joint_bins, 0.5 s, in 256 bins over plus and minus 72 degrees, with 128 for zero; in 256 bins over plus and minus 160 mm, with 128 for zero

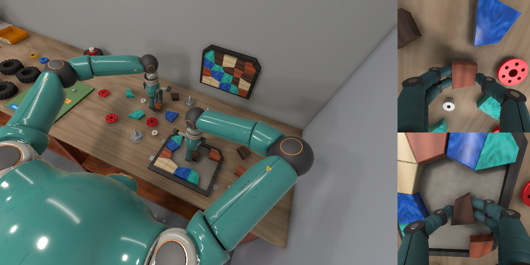R joints 120 58 -98 116 101 -69 73, 421 -103 907, -1 1 -100, 99 11 0, 32, tips 0 -26 146, 12 21 147, -12 25 147. L joints 105 53 -82 77 -82 83 -120, 586 173 910, 0 -1 -100, -97 -24 0, 37, tips 0 28 145, 12 -27 146, -12 -26 146. Torso joints 435. Base. Camera 56 -244 1610, 55 18 -81, 41 -91 7

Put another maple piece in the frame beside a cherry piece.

134 137 131 125 137 120 124 119 128 117 128 128 141 128 128 139 128 140 127 129 141 135 135 140 46 128 128 128 128 128 128 128 128 128 128 128 128 128
